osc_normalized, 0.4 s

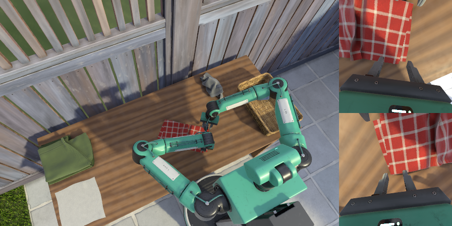R 505 -57 861, -12 10 -99, 64 76 0, 38. L 396 35 860, 11 -8 -99, -64 -77 -1, 61. Base. Camera 75 438 2326, 39 -19 -90, -43 -90 1

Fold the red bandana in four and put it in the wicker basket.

[0.023, 0.014, -0.193, 0.000, 0.005, -0.001, 0.31, 0.003, -0.010, -0.196, 0.000, 0.000, 0.000, -0.11, 0.000, 0.000, 0.000]
